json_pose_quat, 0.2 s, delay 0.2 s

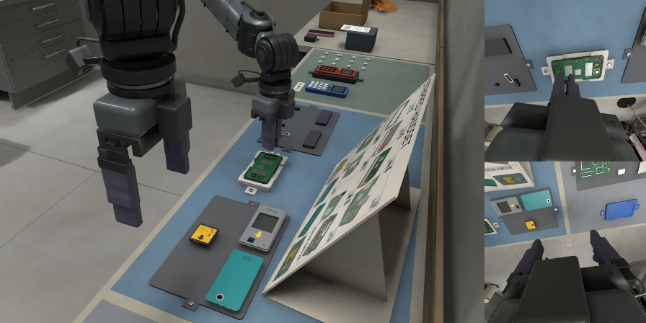R 307 -385 258, 0 0 -100, 0 -100 0, 94. L 309 64 68, 0 0 -100, -31 -95 0, 9. Base. Camera 532 -689 540, -30 77 -56, 93 37 2
{"right": {"position": [0.307, -0.385, 0.258], "rotation": [0.000, 1.000, 0.000, 0.000], "gripper": 0.094}, "left": {"position": [0.309, 0.064, 0.068], "rotation": [0.001, 0.987, -0.159, 0.000], "gripper": 0.009}, "base": [0.000, 0.000, 0.000]}

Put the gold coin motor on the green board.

{"left": {"position": [0.317, -0.002, 0.054], "rotation": [0.000, 0.999, -0.032, -0.001], "gripper": 0.006}}
